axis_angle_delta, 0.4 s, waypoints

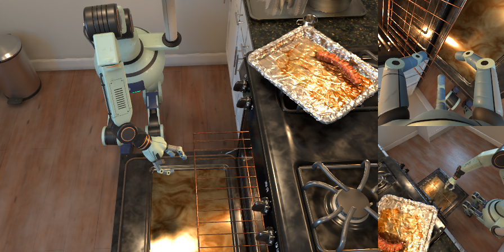R 479 216 334, 3 64 -77, -4 -77 -64, 64, tips 0 -40 147, 35 20 147, -34 20 147. Camera 1168 268 1467, -60 0 -80, 3 100 -2

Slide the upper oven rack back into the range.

position: 0.6 0.4 -11.1; rotation: -0.99 0.06 0.10 2.5; gripper: 6.4; thumb: 0.0 0.0 0.0; index: 0.0 0.0 0.0; middle: 0.0 0.0 0.0
